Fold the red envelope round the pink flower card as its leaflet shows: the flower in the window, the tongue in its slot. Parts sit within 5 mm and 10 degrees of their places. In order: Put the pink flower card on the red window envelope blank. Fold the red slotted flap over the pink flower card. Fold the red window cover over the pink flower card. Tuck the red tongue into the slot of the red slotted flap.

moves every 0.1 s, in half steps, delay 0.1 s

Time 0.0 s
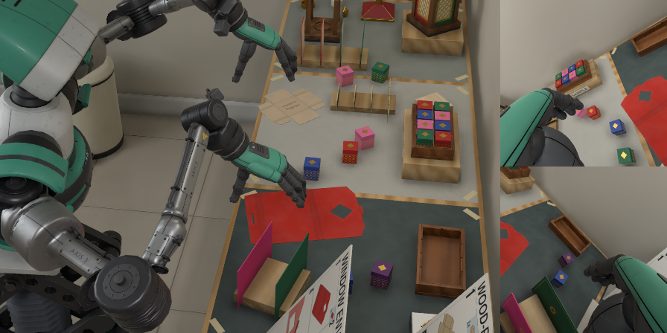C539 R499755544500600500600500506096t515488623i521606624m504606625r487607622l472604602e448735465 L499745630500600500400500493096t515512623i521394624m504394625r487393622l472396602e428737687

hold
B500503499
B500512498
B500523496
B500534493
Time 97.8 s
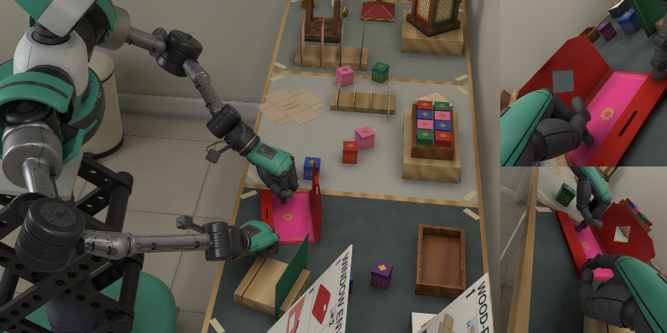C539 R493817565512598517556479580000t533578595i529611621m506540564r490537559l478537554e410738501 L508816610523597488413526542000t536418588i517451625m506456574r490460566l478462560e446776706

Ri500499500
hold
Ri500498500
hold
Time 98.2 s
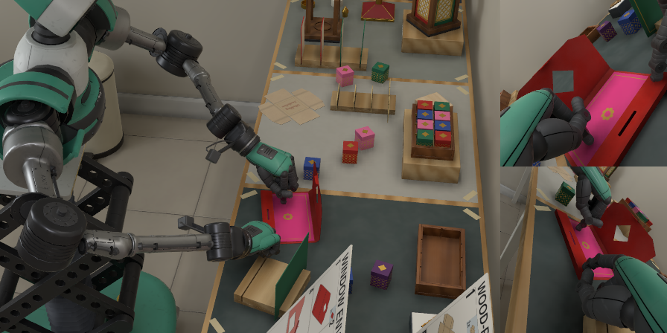C539 R494818565512598517556479580000t533578595i529610621m506540564r490537559l478537554e411738501 L508816610523597488413526542000t536418588i517451625m506456574r490460566l478462560e446776706

Ri499498501
Ri499498501
hold
R506504499
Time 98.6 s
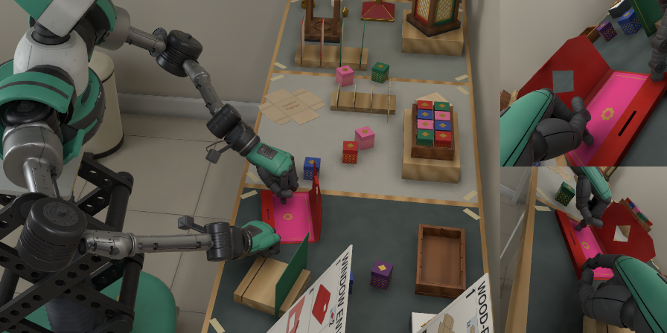C539 R494818565512598517556479580000t533578595i529610621m506540564r490537559l478537554e411738501 L508816610523597488413526542000t536418588i517451625m506456574r490460566l478462560e446776706

hold
hold
R504502499
hold
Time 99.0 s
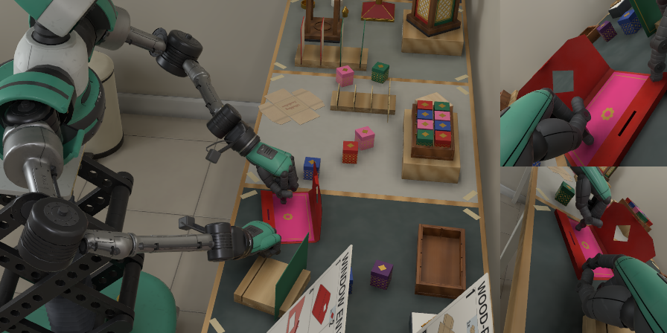C539 R494818565512598517556479580000t533578595i529610621m506540564r490537559l478537554e411738501 L508816610523597488413526542000t536418588i517451625m506456574r490460566l478462560e446776706

hold
Ri499499501 L499522504
L499516504
L498508502
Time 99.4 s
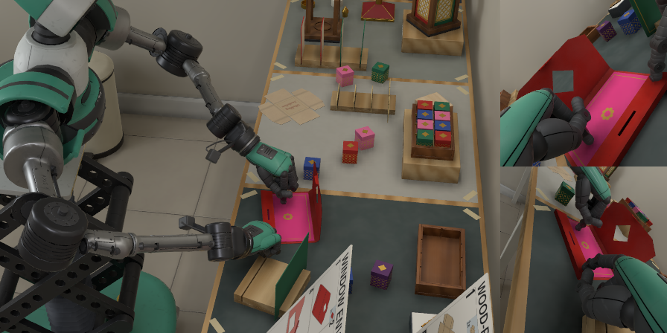C539 R494818565512598517556479580000t533578595i529610621m506540564r490537559l478537554e411738501 L508816610523597489413526542000t536418588i517451625m506456574r490460566l478462560e446776706

L500500502
R502502500 L500486502
L500472502
L498466500
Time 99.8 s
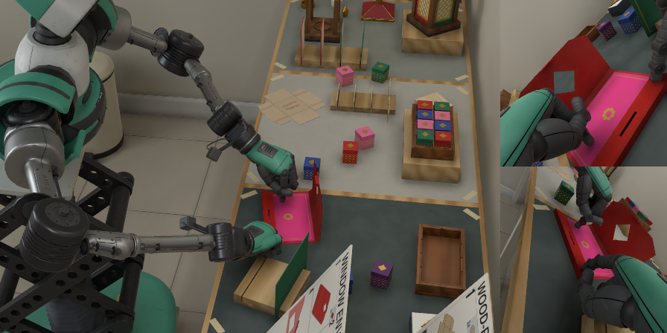C539 R495818565512598517556479580000t533578595i529610622m506540564r490537559l478537554e411738501 L508814610522597490413524542000t536418588i517453624m506456574r490460566l478462560e447776706

L494468499
Ri500499500 L493458497500504502500
L495444495502512502500
L498442490502520502500e519464504
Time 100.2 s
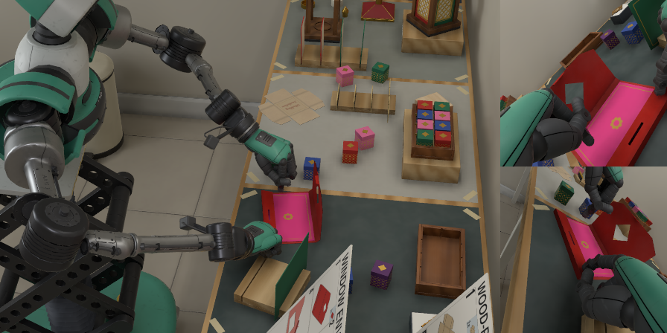C539 R495818565512598517556479580000t533578595i529610621m506540564r490537559l478537554e411738501 L507805610521597489413524544000t536418588i517453624m506456574r490460566l478462560e448773706

L503446485503526503500e521460504
L506450482503532503500e520460500
L508452482503536503500
L508454482503534503500
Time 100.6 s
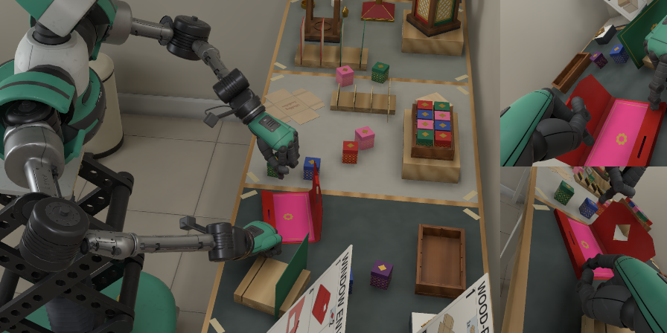C539 R495818565512598517556479580000t533578595i529610621m506540564r490537559l478537554e411738501 L508794607517598488424521561000t536418588i517453624m506456574r490460566l478462560e452766707

L507456484503530503500
L506466489500524502500
L504478491500516502500
L501490496500508500500
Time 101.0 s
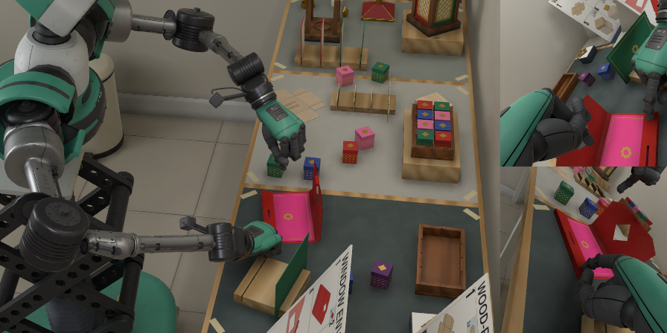C539 R495818565512598517556479580000t533578595i529610621m506540564r490537559l478537554e411737501 L509786604512598487437518576000t536418588i517453624m506456574r490460566l478462560e456759705

hold
hold
L500500500
Ri499498501
hold
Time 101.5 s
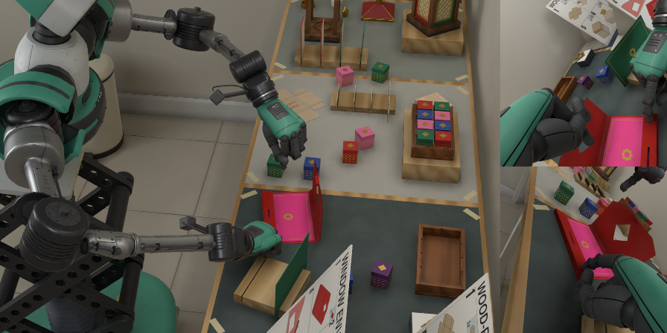C539 R495818565512598517556479580000t533578595i529610621m506540564r490537559l478537554e411738501 L510785603512598486439518577000t536418588i517453624m506456574r490460566l478462560e456758705

L500502500
L500504502
hold
hold
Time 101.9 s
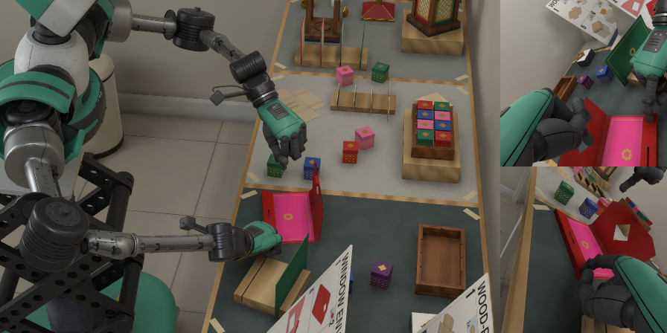C539 R495818565512598517556479580000t533578595i528610621m506540564r490537559l478537554e411737501 L510785603512598486439518577000t536418588i517453624m506456574r490460566l478462560e456759705

Ri500498500
hold
Lt500500502i500496501m500500501
Ri500498501 Lt506496500i498473504m500501515r500501506l500500501
Ri500497501 Lt513489496i499439498m498471545r499493531l499501513
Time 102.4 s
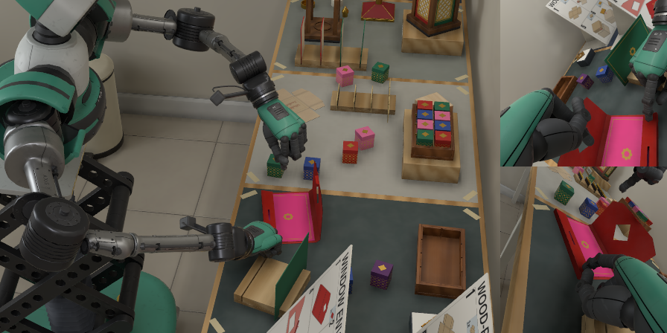C539 R495818565512598517556479580000t533578595i529610621m506540564r490537559l478537554e412738501 L510785603512598486439518577000t536418588i517452624m506456574r490460566l478462560e456759705

Lt517484491i506417479m497419544r495453553l492479539
Ri500498501 Lt513483486i508433470m499398514r494402528l482436537
Ri500497501 Lt506487486i509465477m501423486r494409503l482418509
Lt500493492i506489490r495447482l487441489
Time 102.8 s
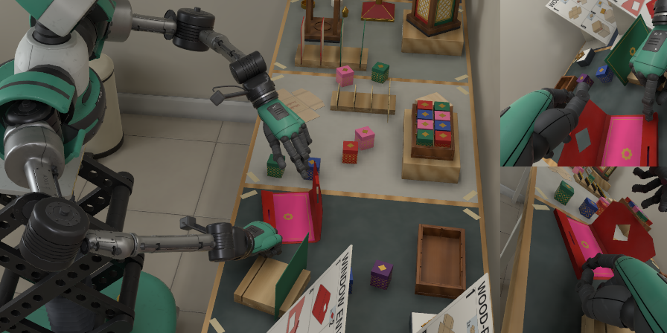C539 R495818565512598517556479580000t533578595i529610621m506540564r490537559l478537554e412737501 L510785603512598486439518577011t555403582i521370610m503384625r488414621l471441600e456759705

Ri500498501 Lt499497497i503500499m500493494r499487491l497481491
Ri499498501 Lt499503506i502506506m500520512r500506504l499498499
Lt497512513i502518514m500576514r503554517l503521512
Lt488520518i503522516m501603476r506594490l513563505
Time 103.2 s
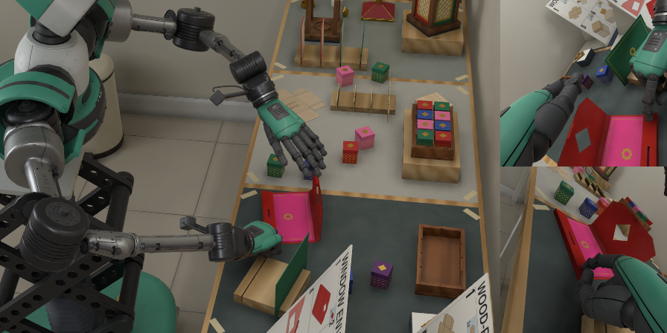C539 R495818565512598517556479580000t533578595i529610621m506540564r490537559l478537554e412737501 L510785603512598486439518577022t555396575i526362603m504357611r483363605l459384592e456759705

Lt481521514m501579442r506586451l519576473
Lt482512507i501510505r504546443l514554455
Lt490506503i500509504r501509466l507516458
Ri500498501 Lt497503501m500499493l502500482
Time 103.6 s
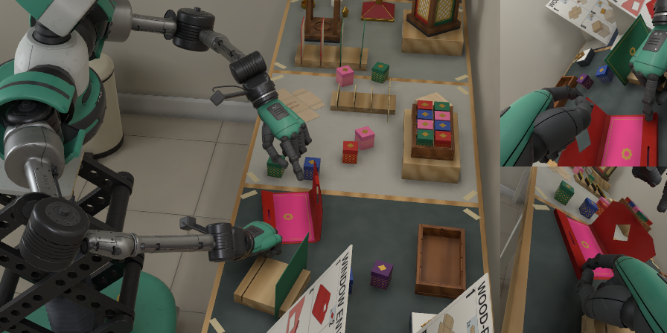C539 R495818565512598517556479580000t533578595i529610621m506540564r490537559l478537554e411738501 L510785603512598486439518577000t536418594i529384618m505460571r490464572l476463573e456759705

Lt500503501r500499494l501499494
L504500501500504502500t500503500m500500499l501500498
L513500501500508502500t500502500r500500498
Ri500498501 L525502503500516502500t499501500r500499499
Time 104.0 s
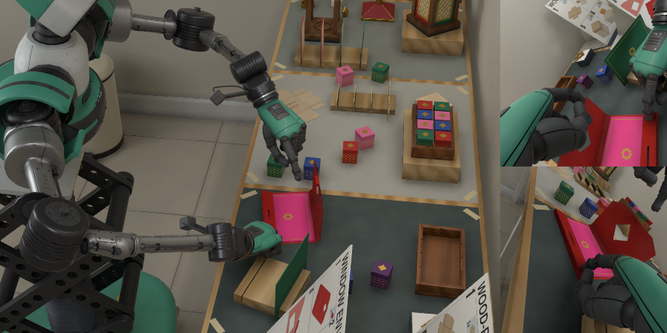C539 R495818565512598517556479580000t533578595i529610621m506540564r490537559l478537554e411738501 L510785604512598486440518578000t533421595i529390621m505459564r490463560l478463555e456759705

L540504504502526502500
L550504506502532502500
L554504505502534502500
L554508505500534502500
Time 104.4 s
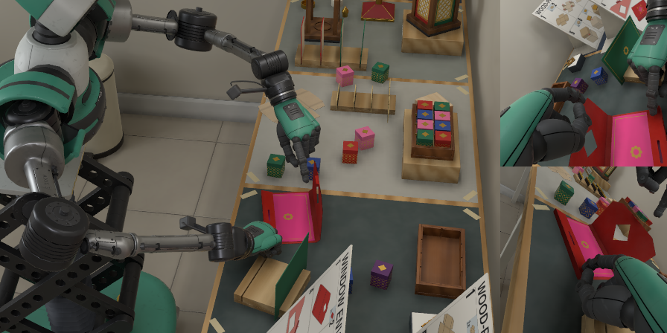C539 R495818565512598517556479580000t533578595i529610622m506540564r490537559l478537554e411737501 L517786604508599486453516587000t532422595i529390621m505460564r490462559l478463554e458757701

L554514505500534500500
L546526504500526500500
L537540502500516500500
Ri500499500 L527544502502508500500
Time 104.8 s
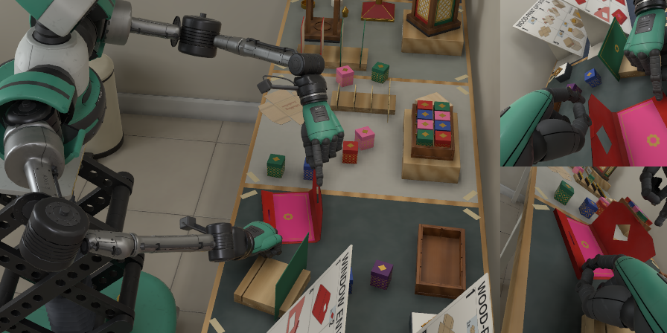C539 R495818565512598517556479580000t533578595i529610622m506540564r490537559l478537554e411737501 L528790605503599486474514596000t532422595i529390621m505460564r490462559l478463554e461755690

L517538502
L509524502500500498500
Ri500498501
hold
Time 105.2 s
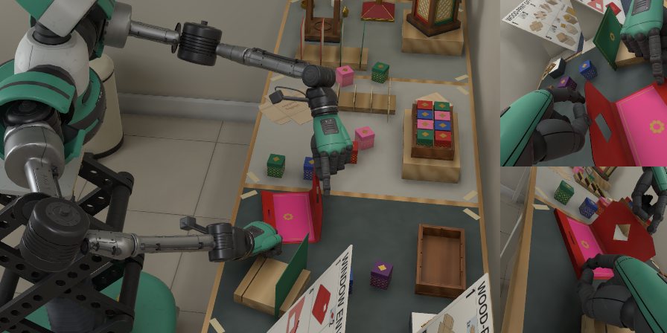C539 R495818565512598517556479580000t533578595i529610621m506540564r490537559l478537554e411738501 L532798606502599486478514597000t532422595i529390621m505460564r490462559l478463554e461757684

hold
hold
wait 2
L502498500
hold
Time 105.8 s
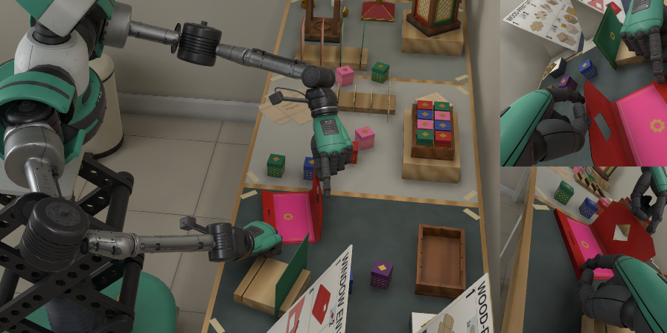C539 R495818565512598517556479580000t533578595i529610622m506540564r490537559l478537554e411738501 L532798606503599486478514596000t532422595i529390621m505460564r490462559l478463554e461757684

hold
Ri499498500
hold
L498498500e501494506
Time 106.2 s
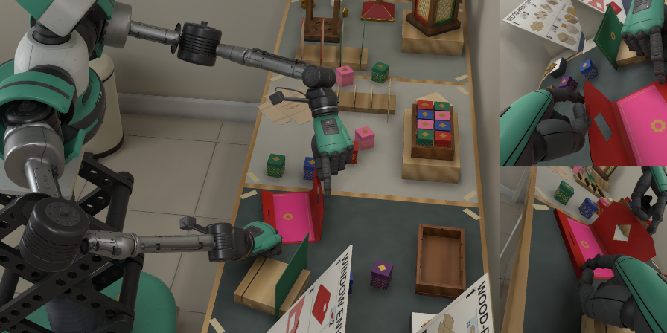C539 R495818565512598517556479580000t533578595i529610622m506540564r490537559l478537554e411738501 L532798606503599486478514596000t532422595i529390621m505460564r490462559l478463554e461757684

R500500500 L485500497
R500498500i500498501 L471504496502500500500
L454510496
L446512497
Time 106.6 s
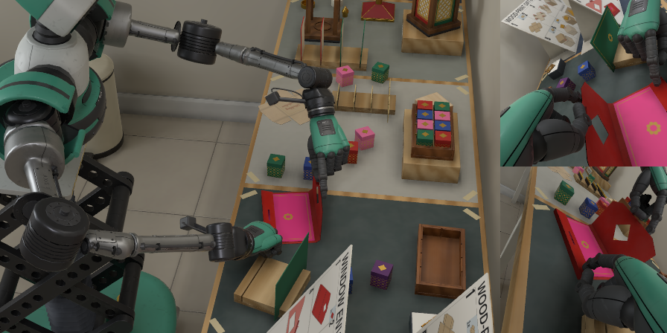C539 R495818565512598517556479580000t533578595i528610621m506540564r490537559l478537554e412737501 L529798605503599487478514597000t532422594i529390621m505460564r490462559l478463554e460757687

L444526498500500500500
L449538499
L465546499
L484546499
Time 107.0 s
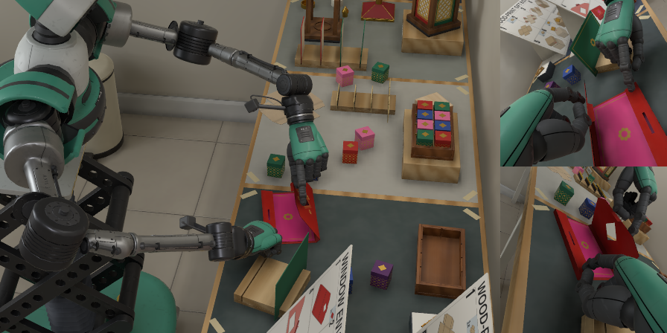C539 R495818565512598517556479580000t533578595i529609621m506540564r490537559l478537554e411737501 L518803605504599487478514597000t532422594i529390621m505460564r490462559l478463554e457763696

Ri500499501 L502544498
L512540499e499508488
L516532501
Ri500499500 L517522502
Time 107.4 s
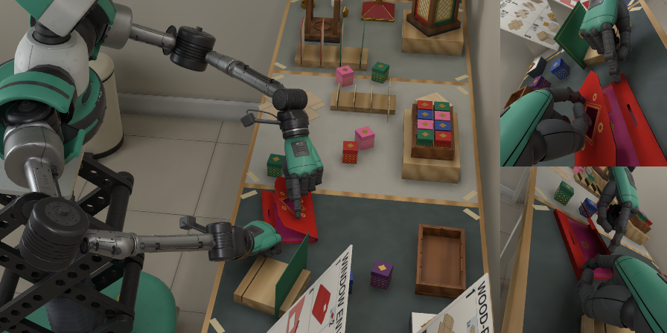C539 R495818565512598517556479580000t533578595i529610622m506540564r490537559l478537554e411737501 L517812604503599487478514597000t532422594i529390621m505460564r490462559l478463554e456767695

L512514499
L508508500
hold
Li499501500
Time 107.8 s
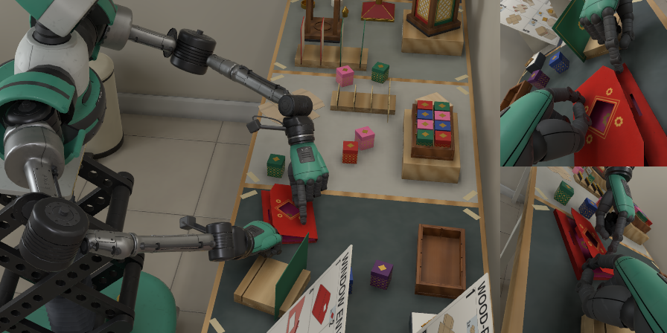C539 R495818565512598517556479580000t533578595i529610621m506540564r490537559l478537554e411738501 L520816605503599487478514597000t532422594i529390621m505460564r490462559l478463554e456767692

hold
Li499501501
hold
hold
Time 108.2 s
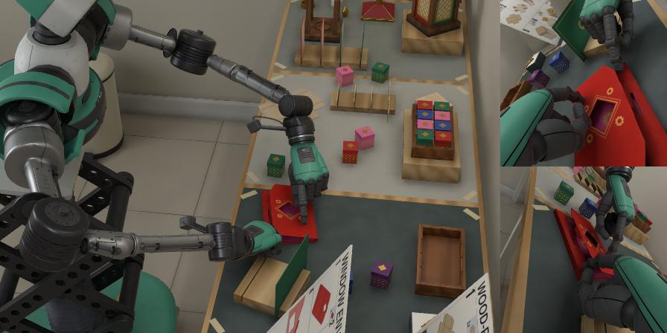C539 R495818565512598517556479580000t533578595i529610621m506540564r490537559l478537554e411738501 L520816605503599487478514597000t532422594i529390621m505460564r490462559l478463554e456767692

L498500500
hold
L496500499i500500499
hold
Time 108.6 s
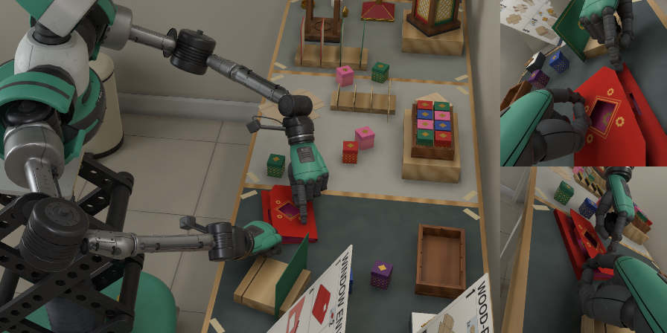C539 R495818565512598517556479580000t533578595i529610621m506540564r490537559l478537554e411738501 L520816605503599487478514597000t532422594i528390622m505460564r490462559l478463554e456767693

Li500501500
hold
hold
Li501501501
